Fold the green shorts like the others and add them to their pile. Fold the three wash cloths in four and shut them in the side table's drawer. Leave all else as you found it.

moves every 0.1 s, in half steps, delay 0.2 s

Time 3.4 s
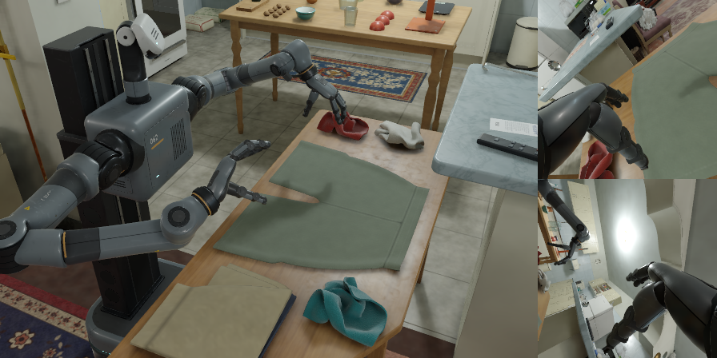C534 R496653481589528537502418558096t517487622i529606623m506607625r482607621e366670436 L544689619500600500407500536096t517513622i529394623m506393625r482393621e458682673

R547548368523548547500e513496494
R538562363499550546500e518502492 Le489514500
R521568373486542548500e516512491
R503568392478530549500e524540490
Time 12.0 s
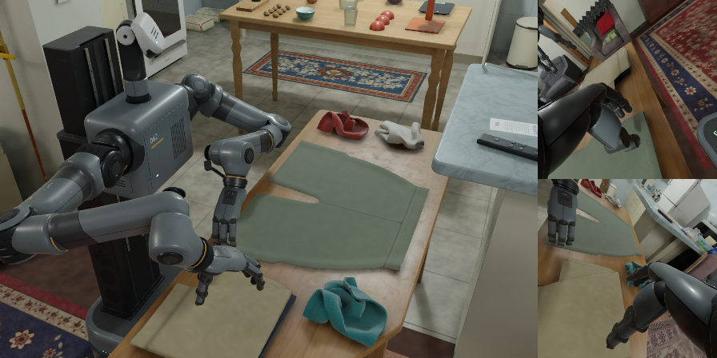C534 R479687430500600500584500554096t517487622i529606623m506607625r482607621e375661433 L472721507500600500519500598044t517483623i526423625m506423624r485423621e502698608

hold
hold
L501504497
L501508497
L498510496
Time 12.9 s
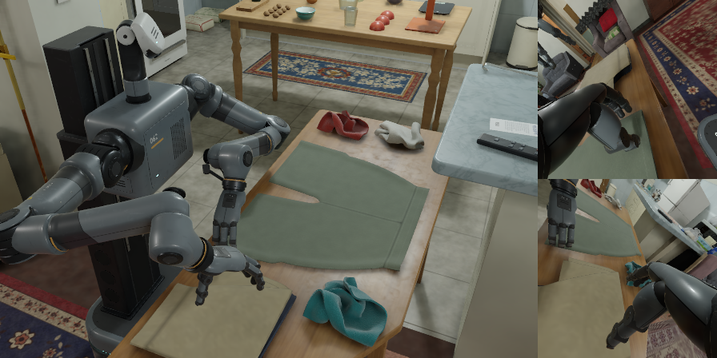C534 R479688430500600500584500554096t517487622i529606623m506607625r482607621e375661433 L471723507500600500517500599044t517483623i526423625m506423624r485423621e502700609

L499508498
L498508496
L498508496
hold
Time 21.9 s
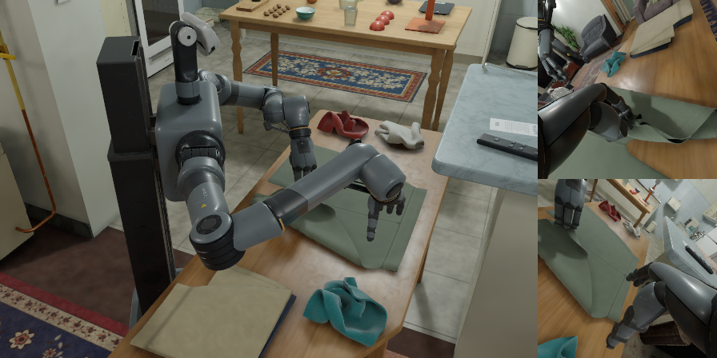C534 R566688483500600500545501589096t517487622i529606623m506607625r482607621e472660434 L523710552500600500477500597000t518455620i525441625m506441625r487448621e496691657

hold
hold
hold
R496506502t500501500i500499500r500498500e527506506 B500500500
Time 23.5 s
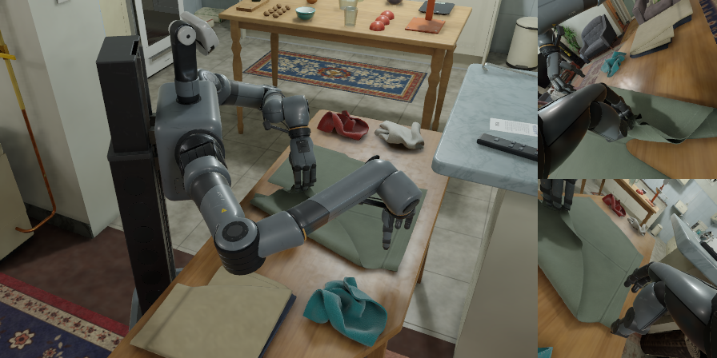C534 R577703488500600499539501592067t517504624i527588625m506587625r484590621e483667437 L522710552500600500477500597000t518455620i525441625m506441625r487448621e495691657

R505538502500496500500t500503500i500495500m500495500r500497500
R504536500t500504500i500495500m500495500r500495500
R504538500501498497500m500495500r500495500
R502538499t500504500i500496500m500496500r500495500
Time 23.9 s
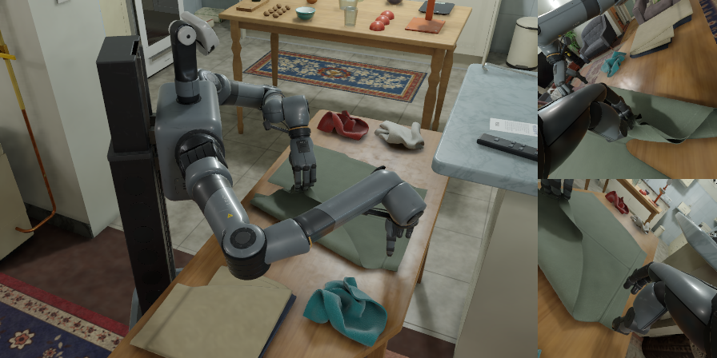C534 R579711489500600500535500593054t517511624i527581625m506581625r484583621e487673439 L522710552500600500477500597000t518455620i525441625m506441625r487448621e495691657

R499540498500498500500t500504500r500496500
R499536498500498500500t500508499i500495499
R499532498t499501500i500499500
R499528498t500505500i500496500m500498500
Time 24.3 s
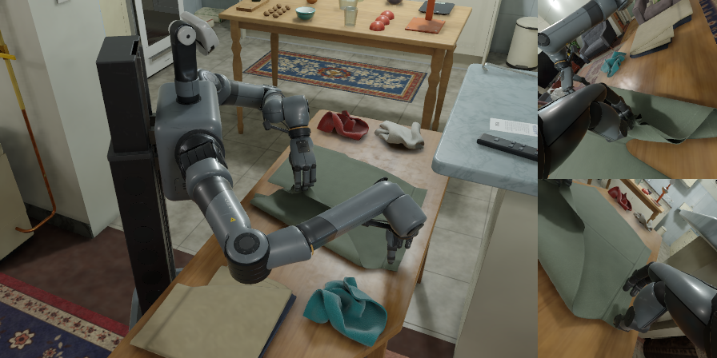C534 R580719489500600500534500594046t517515624i526578625m506578625r485579621e487676439 L522710552500600500477500597000t518455620i525441625m506441625r487448621e495691657

R497520499t500498500i500501500m500499500
Rt500499500i500501500m500501500
R495504498m500501500
hold
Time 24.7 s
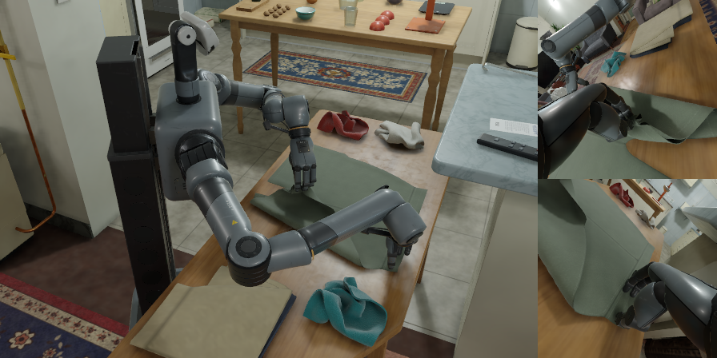C534 R581724489500600500534500594041t517518623i526575624m506576625r485578621e487679440 L522710552500600500477500597000t518455620i525441625m506441625r487448621e495691657

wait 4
R493500499
hold
hold
hold
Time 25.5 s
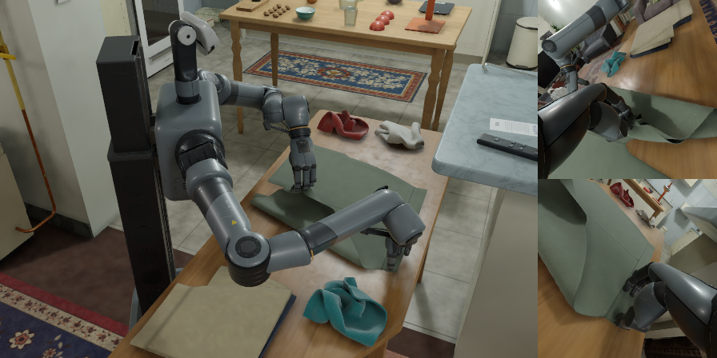C534 R581724489500600500534500594043t517517623i526577625m506577625r485578621e487679440 L522710552500600500477500597000t518455620i525441625m506441625r487448621e495691657

R497502499
R497506499
R497508497
R497508497
R497510497
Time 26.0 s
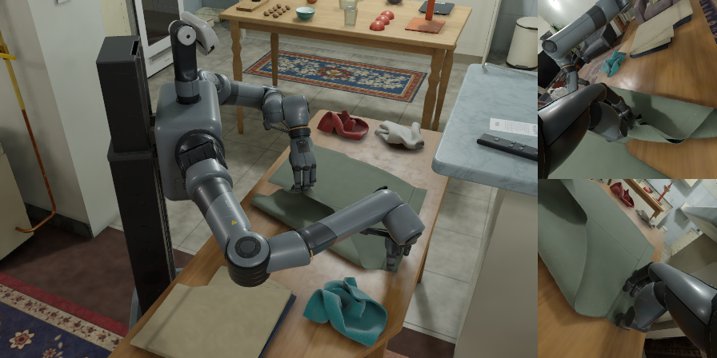C534 R581724489500600500534500594044t517517623i526577624m506577624r485578621e487679440 L522710552500600500477500597000t518455620i525441625m506441625r487448621e495691657

hold
hold
Rt500499500
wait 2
R497510497
Rt500499501m500501501
hold
Ri500501501
hold
R497510497t500499500
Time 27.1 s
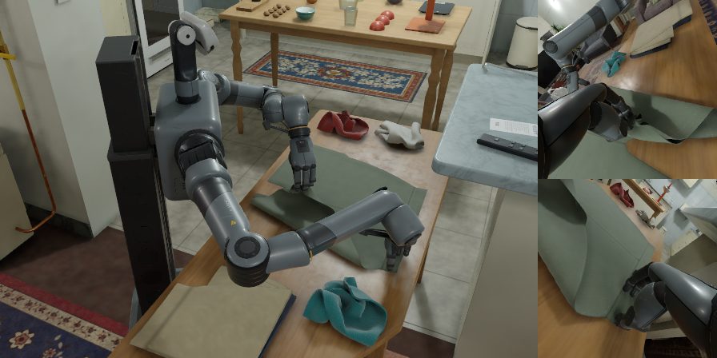C534 R581724489501600500534499594043t517517624i526577624m506577624r485578621e487679440 L522710552500600500477500597000t518455620i525441625m506441625r487448621e495691657

hold
Rt500504499i500497499m500499500r501494500
R497510499t501510498i500494499m500497499r501493500
R498510501t501520496i499489498m500495499
R498508501t502529492i499483496m500492498r500497500
R497508499t503529490i499481495m500491498r500497500
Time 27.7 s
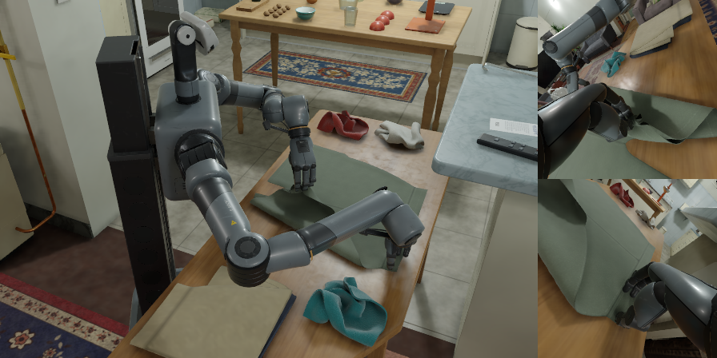C534 R581724490501600500534499594036t517522623i526574624m506575624r485572621e487679440 L522710552500600500477500597000t518455620i525441625m506441625r487448621e495691657

R497508499i499484496m500491498r500495500
R496506502t501512496i499488497m500492499r501494500
R496508502t501509497r500494500
R498508501t501513495i499487496m500493499r500495500
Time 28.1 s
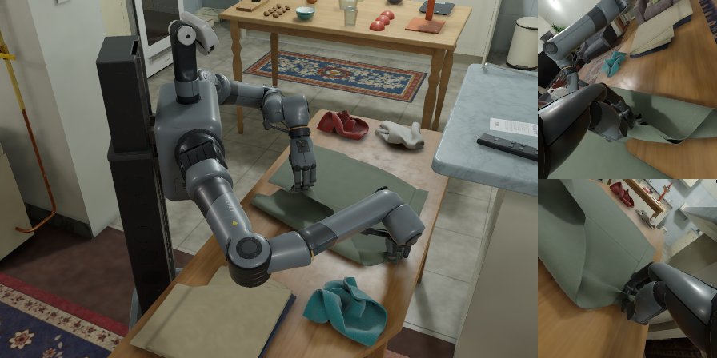C534 R581725490500600500534500594004t519544617i525562622m506567622r486568621e488680440 L522710552500600500477500597000t518455620i525441625m506441625r487448621e495691657

R498510501t501512496i499488497m500493499r500496500
R498510501t502515494i499486496m500492499r500497500
R496510502t502517493i499485495m500492498r500497500
R499510503t502518492i499484495m500491498r500497500
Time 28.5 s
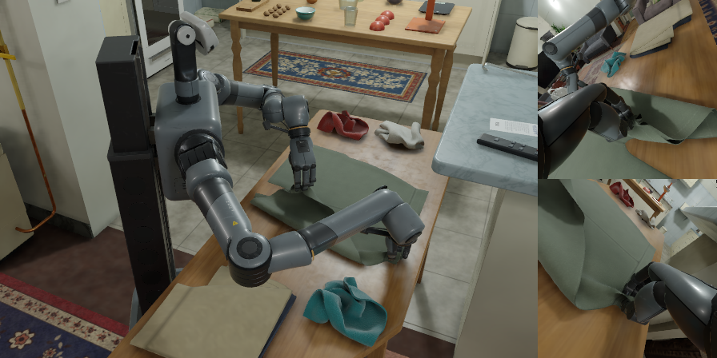C534 R581725491501600500534500594003t518543619i525561623m506563623r486561621e488680441 L522710552500600500477500597000t518455620i525441625m506441625r487448621e495691657

Rt502519491i499484494
R496510502i499483494r500498500
R497510503t502521491m500491497r500498500
hold
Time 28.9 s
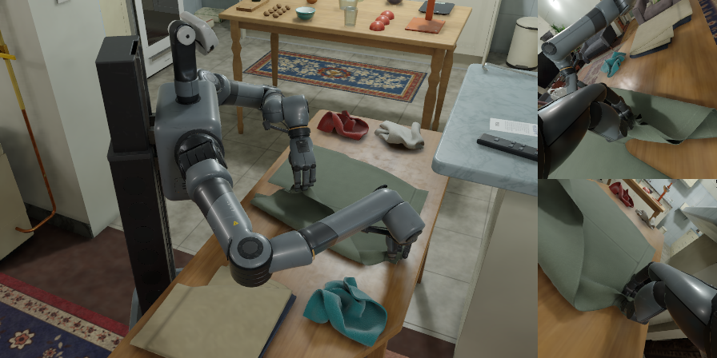C534 R581724492501600500534500594002t518542620i525560624m506562624r486558621e488680441 L522710552500600500477500597000t518455620i525441625m506441625r487448621e496691657

R499510503t502521490i499482493
Rt502522490m500491497r500498500
hold
hold
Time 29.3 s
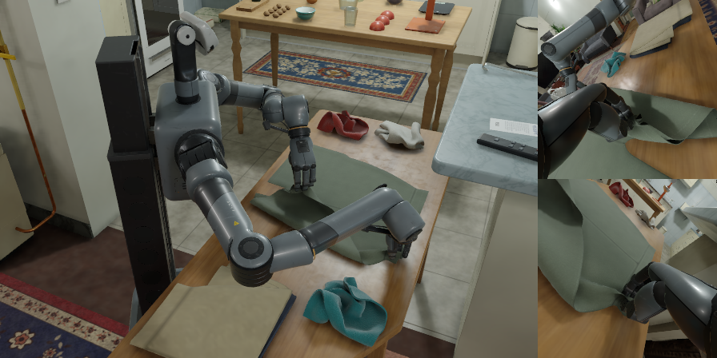C534 R582724493501600500534500594002t518542620i525561624m506561624r487557621e489680441 L522710552500600500477500597000t518455620i525441625m506441625r487448621e495691657

R497510499i498481492m500490496
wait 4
R496504500 L496496500
R496498502499502498500 L494488501500502500500
R497490503498504496500t503523489 L493478503
R496482506498506496500i498480492r500499500 L489472505500502500500
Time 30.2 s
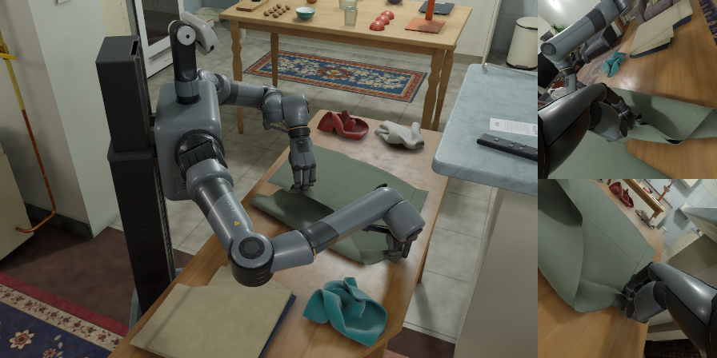C534 R582724493500600500534500594002t518542620i525561624m506561624r487555621e489680441 L522709552500600500477500597000t518455620i525441625m506441625r487448621e495691657

R497476508499506494500 L487468506500504500500
R498476510499506494500 L487468506
R500476511498506495500m500490496 L487468506502504499500
R500476511498508495500 L487466506
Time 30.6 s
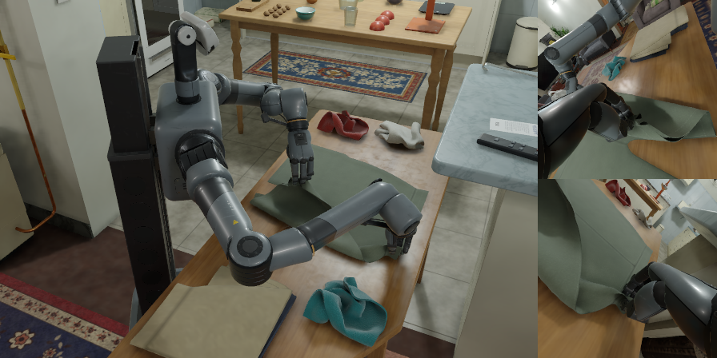C534 R582720495504600499538500593002t518543621i525561625m506561624r487554621e488678440 L520702553500600500479500598000t518455620i525441625m506441625r487448621e497688658

R499478512499508494500 L488466507500504500500
R499480513499506494500i498479492 L486468508
R500480515500506496500 L488470507500504500500
R500482515500508496500 L488470507500504500500
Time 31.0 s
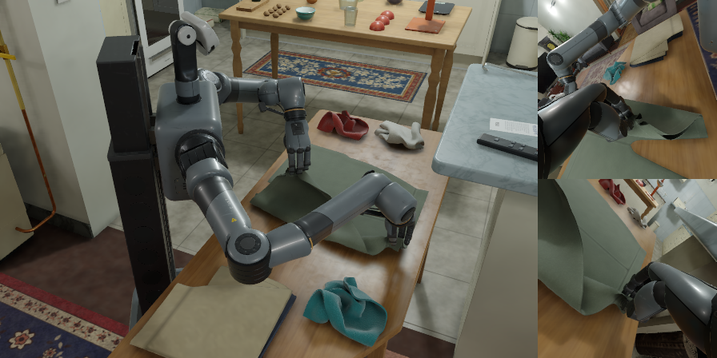C534 R583716497507600497542500591002t518543621i525561625m506561625r487554621e487677439 L518696555500600500482500598000t518455620i525441625m506441625r487448621e498685658

R500486515498508495500t503524488m500489495r500499500 L488470507
R500486515498506495500 L488470507500504500500
R501488517499508494500 L489472509
R501490517499508492500i498479491 L490472511498504501500
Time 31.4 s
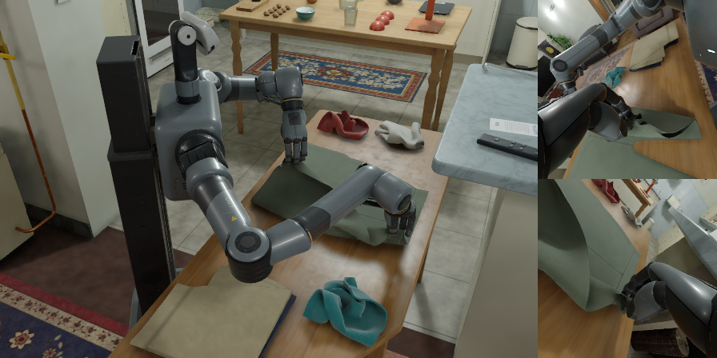C534 R583712501510599496547499588002t518542621i525561625m506560625r487554621e488675439 L516689556500600500484500599000t518455620i525441625m506441625r487448621e499682659

R502492519499508492500 L489470514496504502500
R503490523500510491500 L488470518495504502500
R502492525500510491500 L489470520495506502500
R501492528499510492500 L490468522495506502500
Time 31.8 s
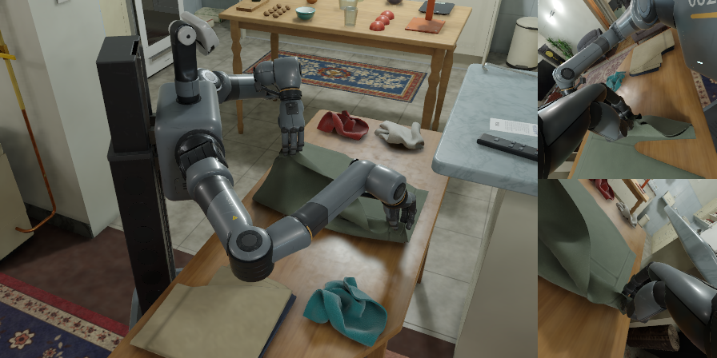C534 R585709506516599494552497585002t518542621i525561625m506560625r487553621e489675440 L514681559499600497487502599000t518455620i525441625m506441625r487448621e498680660

R503492527499510492500 L493468525495504502500
R504494529500510491500 L494470527495504502500
R504496529500510491500 L494474527496504502500
R505496531500510491500 L495476528496504502500
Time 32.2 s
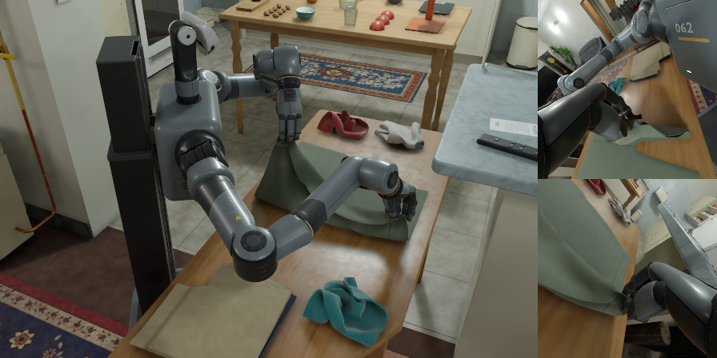C534 R586707511520598492558495581002t518542621i525561625m506560625r487553621e490676441 L512675564498600493491506599000t518455620i525441625m506441625r487448621e496679662

R507496530500508491500 L498480529495504502500
R507498530499508492500 L499486529495504504500
R508498529499508492500 L499492529495506502500
R508500527499508494500 L501496528495508502500
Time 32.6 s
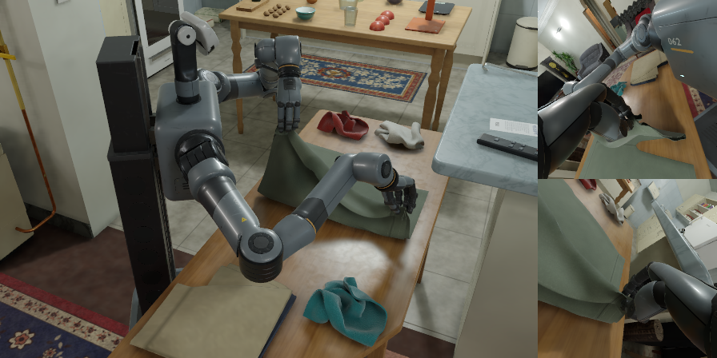C534 R588706519526596490563491577002t517542621i525561625m506560625r487553621e495680444 L512669571496599489494511599000t518455620i525441625m506441625r487448621e492681666

R507502525499506498500 L503500531494508501500
R509504526497506499500 L505504533496508500500
R511502526497506499500 L506508534496510500500
R511504526498504501500 L508510538494510501500
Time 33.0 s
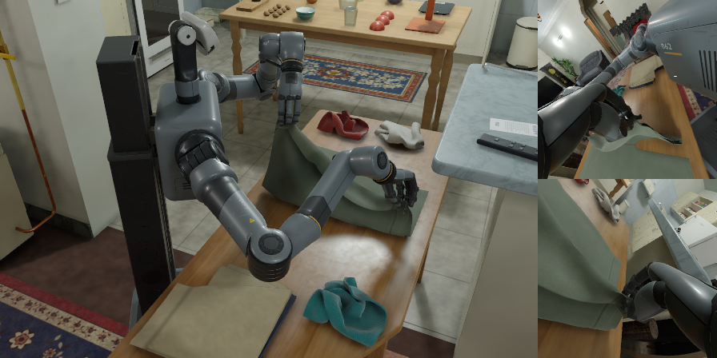C534 R590706524528595488567490574002t517542621i525561625m506560625r487553621e498683447 L512669576494599485499515599000t518455620i525441625m506441625r487448621e489684668

R511504526498504501500 L509512540494510501500
R512504527497504499500 L509514540496508502500
R513506525497504499500 L510514542496508500500
R513506525498504501500 L510516542496510500500
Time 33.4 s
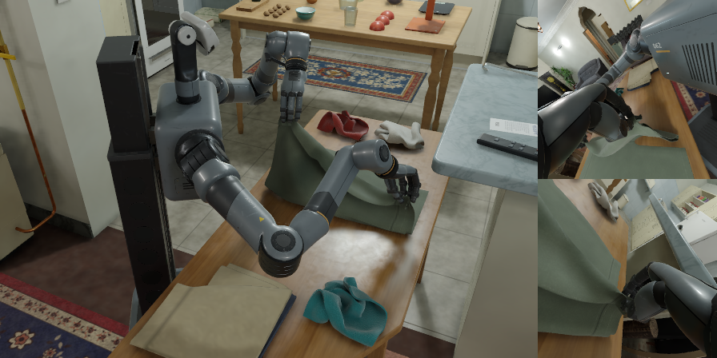C534 R593706530527595485569491571002t517542621i525561625m506560625r487553621e504685453 L514671584493598481506519598000t518455620i525441625m506441625r487448621e483689669

R513506525498504501500 L511516541496510500500
R513506525497504499500 L511516541496510500500
R513506525497504499500 L511518539494510501500
R510506524498504501500 L511520539494510501500
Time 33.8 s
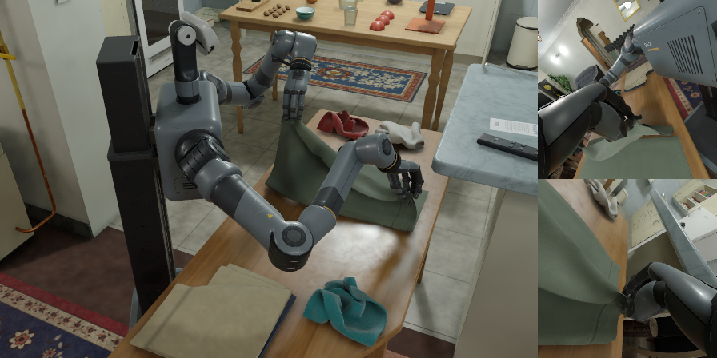C534 R597708536526595482572493569002t517542621i525561625m506560625r487553621e511687460 L517674595492597477513524596000t518455620i525441625m506441625r487448621e477695671

R510506524 L510522537496510500500e491502504
R512508523500502500500 L510522537496508500500e488492512
R512508523499502503500 L510524537496508500500e490492511
R512510523 L510528537497508499500e490490511
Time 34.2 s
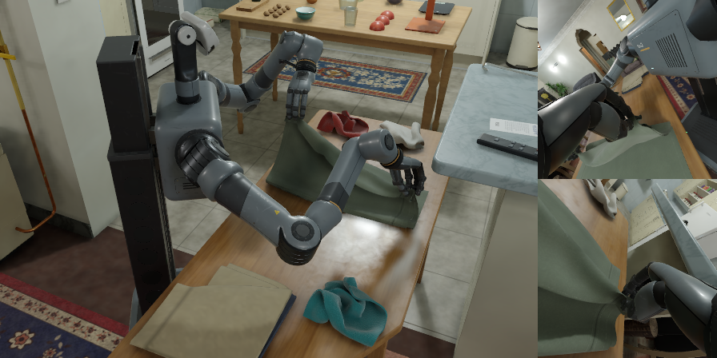C534 R600709541525595481573494568002t517542621i525561625m506560625r487553621e514687465 L520678602490596474519528594000t518455620i525441625m506441625r487448621e474697671

R512510523499500503500 L512532536497508499500e491488510
R512510523499500503500 L512534536496508500500e492492508
R512510523499500503500 L512536536495508498500e494492507
R512512523499500503500 L510538537495508498500e496490506
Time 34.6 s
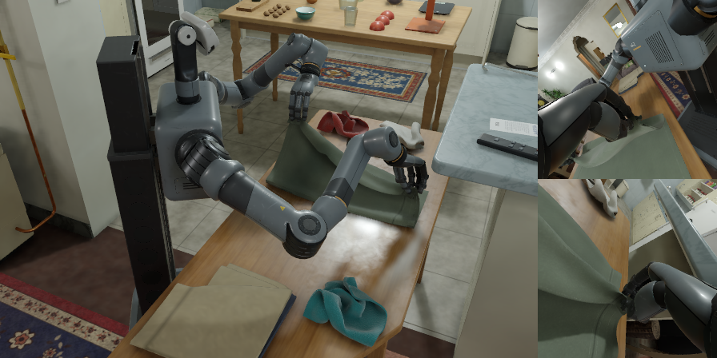C534 R603711547523595480574497567002t517542621i525561625m506560625r487553621e518688470 L522684610489595472525530592000t518454620i525441625m506441625r487448621e469695675

R510514522499500503500 L509538535496508500500e501494502
R511512519499500503500 L510540533496508500500e505492502
R510512518 L509540531495508498500e508488503
R509512516500500504500 L508538529497508497500e511494500
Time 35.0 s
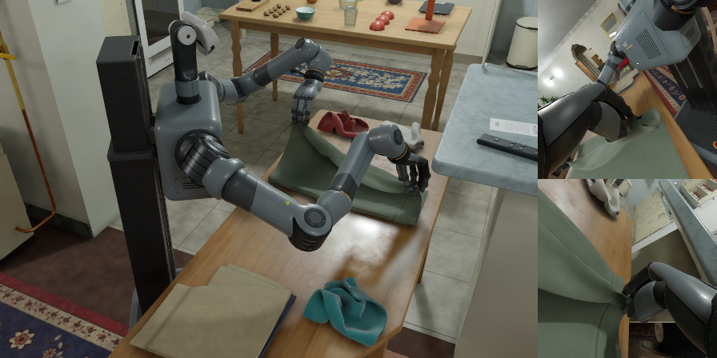C534 R606713552520596478574500567002t517542621i525561625m506560625r487553621e522688478 L525693619487594468531535588000t518454620i525441625m506441625r487448621e464693678

R509510516 L508536527497508499500e516494497
R508510514499498503500 L509536525496508500500e517490499
R506512513499498503500 L508534523e520494496
R506510513500498504500 L507532521497504499500e518508490
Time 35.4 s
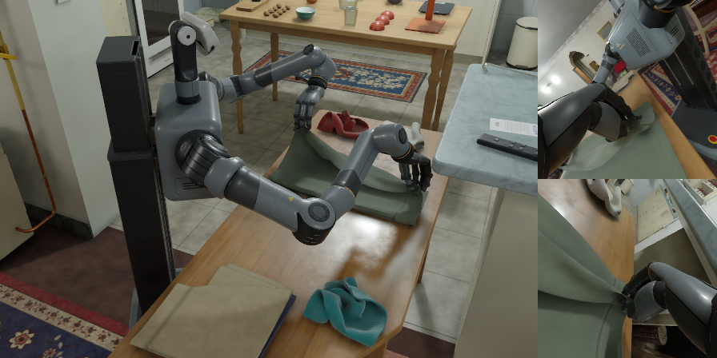C534 R609715556517596478574502567002t517542621i525561625m506560624r487553621e524687481 L527700624486593466537537585000t518454620i525441625m506441625r487448621e463691679

R506510513 L504532520497504497500e518502492
R505510511499500503500 L504534518497506497500e520494496
R504510509499500503500 L505534517497504499500e522496495
R504510509500498504500 L505532515497504499500e524506490
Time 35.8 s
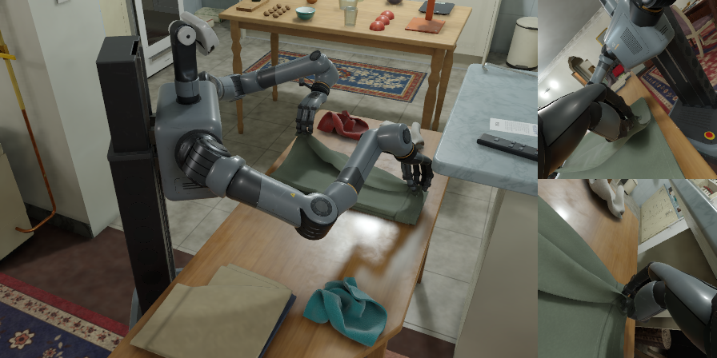C534 R611718559515596478573504568002t517542621i525561625m506560624r487553621e525687486 L529707629485592463540539583000t518454620i525441625m506441625r487448621e463690679

R505510507 L504530514497504499500e525510487
R502508505499498503500 L502528510497504499500e524504490
R500506504 L500522509e523500492
R499504503501500502500 L499514507499502498500e522496495
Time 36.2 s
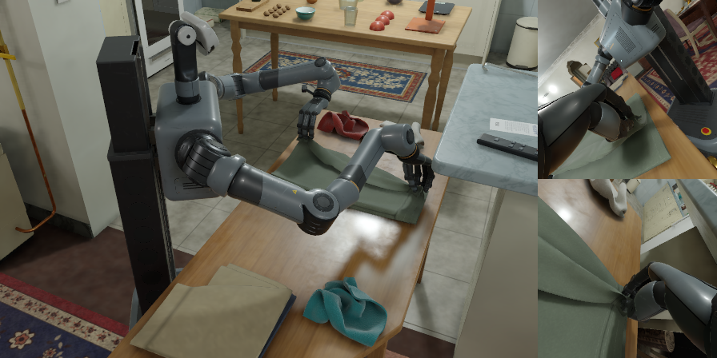C534 R612720561512597477573507569002t517542621i525561625m506560624r487553621e526686489 L531714633484591462543541580000t518454620i525441625m506441625r487448621e464690679

L499508503e523498492
R497502499
hold
hold
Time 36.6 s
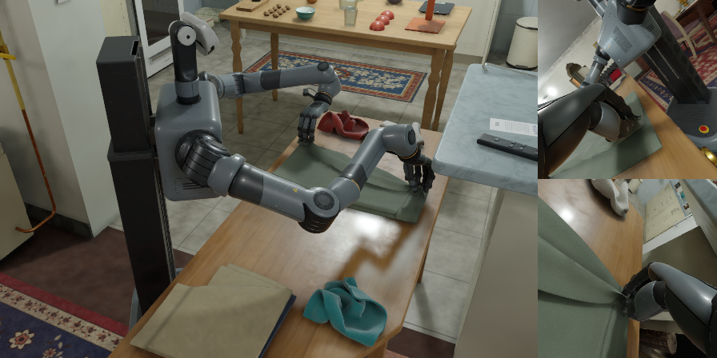C534 R613721562511597477572508569002t517542621i525561625m506560624r487553621e527686491 L531718634484591461545542579000t518454620i525441625m506441625r487448621e464688680

hold
hold
L496500500
L492500501
hold
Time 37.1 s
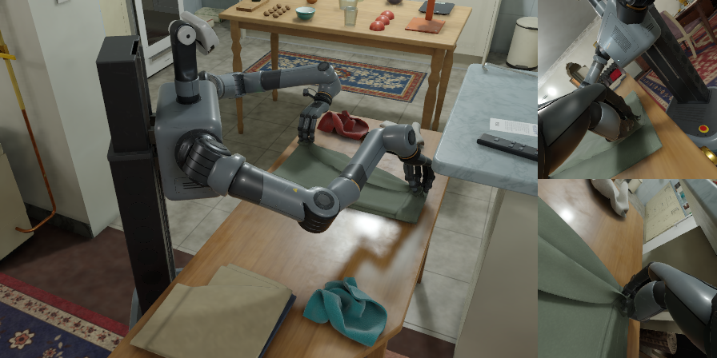C534 R613721562511597477572508569002t517542621i525561625m506560624r487553621e527686491 L531718634484591461545542579000t518454620i525441625m506441625r487448621e464688679

hold
hold
L498500501
hold
R499500498 L497502499
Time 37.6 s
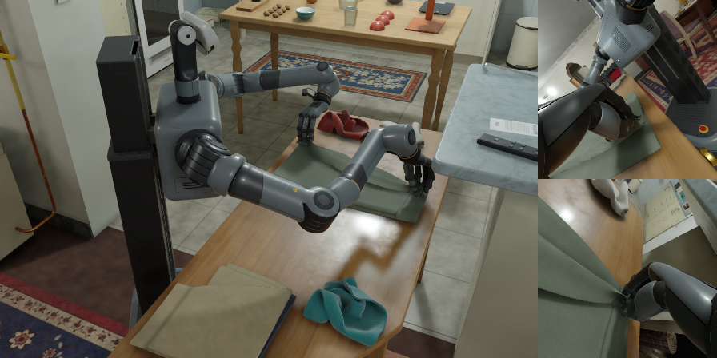C534 R613721562511597477572508569002t517542621i525561625m506560624r487553621e527686491 L531718635484591461545542579000t518454620i525441625m506441625r487448621e464688680

R501502497 L497508499
R502504499 L498514501
R502506499 L498518501
R502506499 L500516500
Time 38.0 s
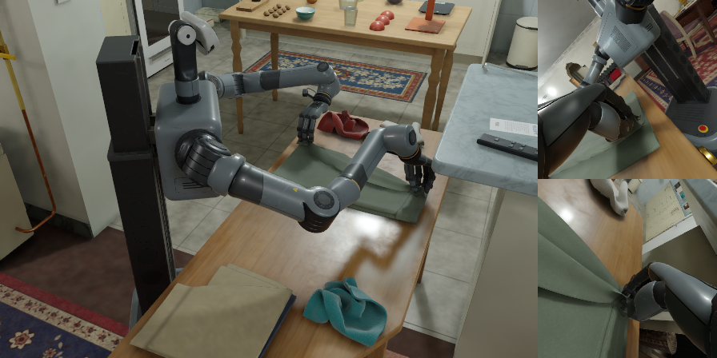C534 R613721562511597477572508569002t517542621i525561625m506560624r487553621e527686491 L531719635484591461545542579000t518454620i525441625m506441625r487448621e464689679

hold
hold
hold
hold
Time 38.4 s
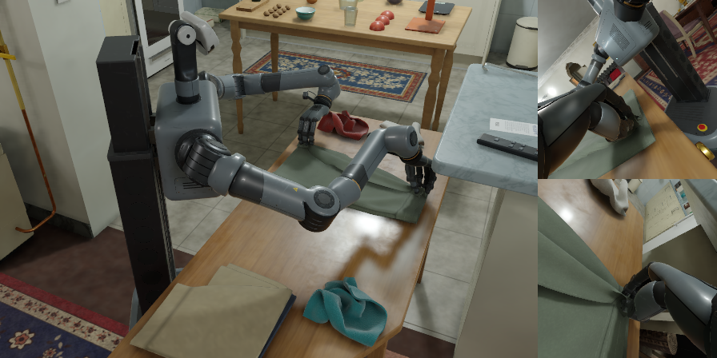C534 R614722562511597477572508569002t517542621i525561625m506560625r487553621e527686491 L531721635484591461545542579000t518454620i525441625m506441625r487448621e464690679

Rt503522489i498481492m500491496r500501500 Lt503479489i498519492m500510495r500499500
Rt502509496i499490496m500497498r499506500 Lt501493496i499509496m500503497r499493501
Rt500490501i500504499m500506499r499510500 Lt500513502i501495499m500493499r499486501
Rt500481503i501510500m500510500r499515500 Lt499522503i501488499m500488499r498482500
Rt500479503i501512500m500511500 Lt500525503i501486500m500487500
Rt500481502m500507501r499509500 Lt499516502i501490501m500492501
Rt500494500i500503500m500502500 Lt500506501i500497501m500498501
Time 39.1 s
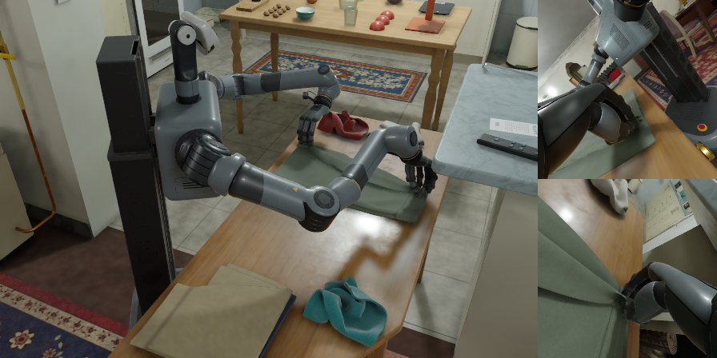C534 R614722562511597477572508569013t517535622i525564624m506565624r486563621e527686491 L531721635484591461545542579010t517463622i525438624m506436624r486436621e464690679

Rt499500500r500502500
Rt500503500i500499500 Lt500499500i500501500m500501500
hold
hold
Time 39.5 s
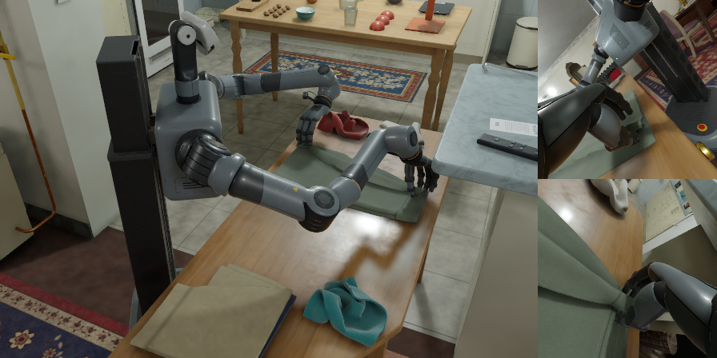C534 R614722562511597477572508569033t517522624i526571625m506571624r485571621e527686491 L531721635484591461545542579032t517478624i526429625m506429625r485429621e464690679

Rt500501500
hold
R497498499t500499500i500502500m500502500r500502500 L496498502t500502500i500498500m500498500r500498500
R494492501t500498500 L498492505
R490486502 L501484508
R488482503 L502478510
R487478506 L503472512
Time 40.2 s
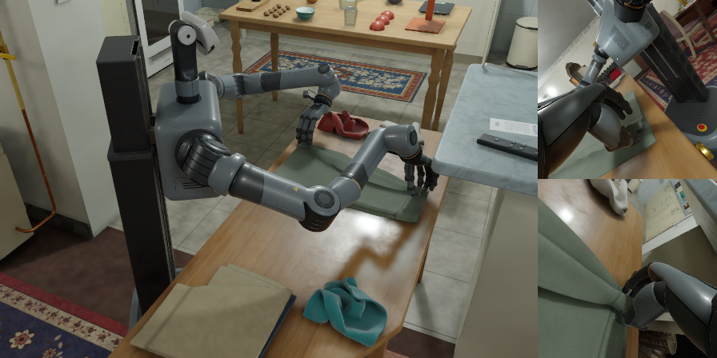C534 R614721562511597477572508569035t517521624i526573625m506573624r485573621e527686491 L532720636484591461545542579035t517479624i526427625m506427625r485427621e464689679

R485474506 L503468516
R485472506 L504466518
R487472506 L505468515
R489478505 L503472512
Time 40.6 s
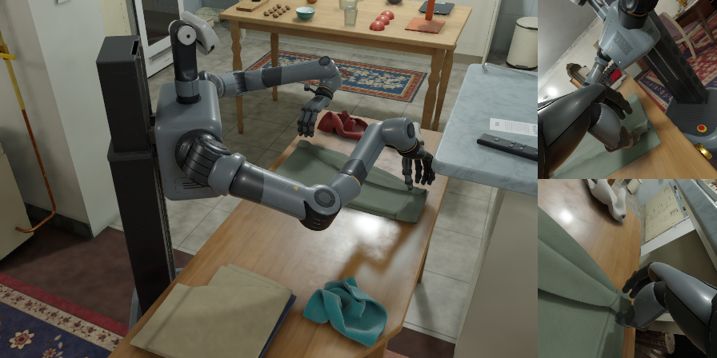C534 R611716563511597477572508569036t517520624i526573625m506573624r485573621e527685491 L533714639484591461545542579036t517480624i526427625m506427625r485427621e465687680

R489482505 L502478510
R490488502 L499486507
L497494503
hold
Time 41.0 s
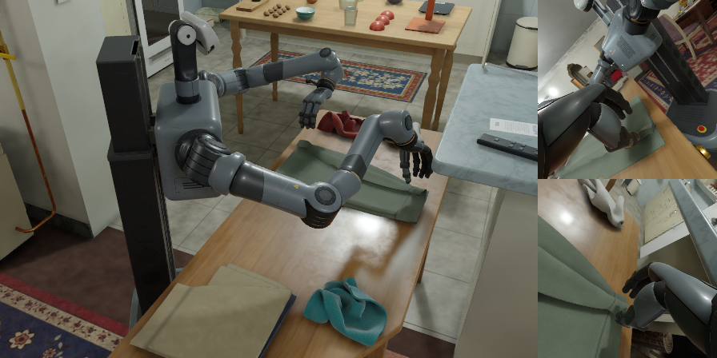C534 R609711565511597477572508569036t517520624i526573625m506573624r485573621e528683491 L534708642484591461545542579036t517480624i526427625m506427625r485427621e467685680

hold
hold
R497500499
hold
R497500499
hold
R497500499
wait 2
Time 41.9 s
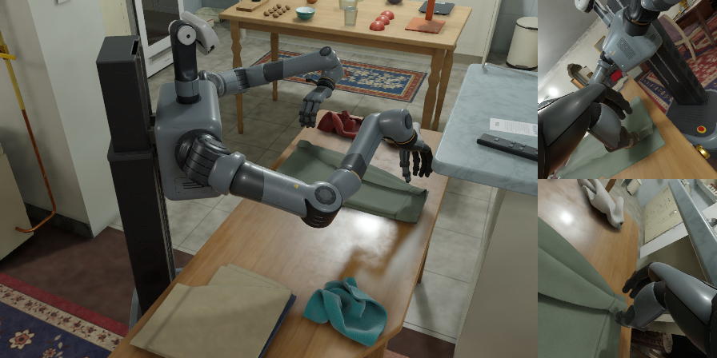C534 R609711565511597477572508569036t517520624i526573625m506573624r485573621e528683491 L534707642484591461545542579036t517480624i526427625m506427625r485427621e467684680

R491500504503498501500t500496500i500504500m500504500r500504500 L501500488504502498500t500504500i500496500m500496500r500496500e527492492
R484500507506498499500t500490500i501510500m500510500r499510500e502500504 L505500476508502494500t500509500i501491500m500490500r499491500e528486494
R476500510511498500500t500485500i501515500m500515500r499513500 L509498466513504490500t500514500i501486500m500485500r499486500e532484493
R473500512513496499500t500486500i501513500m500513500r499513500 L510498458517506488500t500514500i501487500m500487500r499487500e538488488
R468500516517496499500t500491500 L514500452520506487500
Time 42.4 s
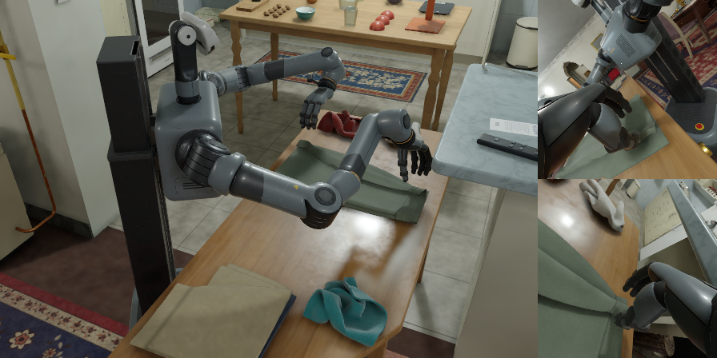C534 R608711566512597480571506570048t517515624i526579625m506580625r485580621e528683491 L535708639486593465547537580047t517485624i526421625m506421625r485421621e468682680

R468500516517496499500 L516502447522506486500
R470500515517496499500 L515502450524508485500
R470500515519496498500 L516500452524508485500
R469500514519496498500 L516502452524506485500e547488477
